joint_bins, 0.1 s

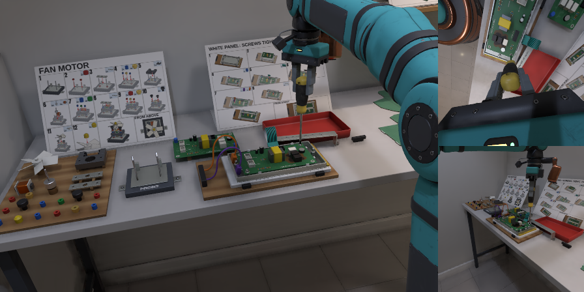R joints -10 5 82 1 94 53, 691 119 215, -3 2 -100, 68 73 -1, 31. Camera -210 266 566, 86 9 -50, 5 -100 -8

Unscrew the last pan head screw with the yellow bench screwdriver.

127 128 128 127 128 87 1
